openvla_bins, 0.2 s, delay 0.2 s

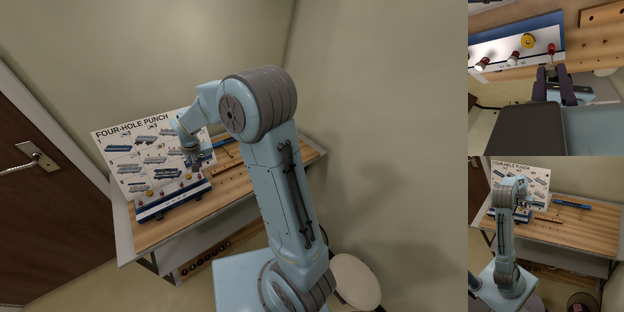R -156 40 659, -2 72 69, 85 -35 39, 16. Head -12 45. Camera 642, 0 -71 -71

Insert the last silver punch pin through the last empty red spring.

128 135 134 128 128 128 1 128 128
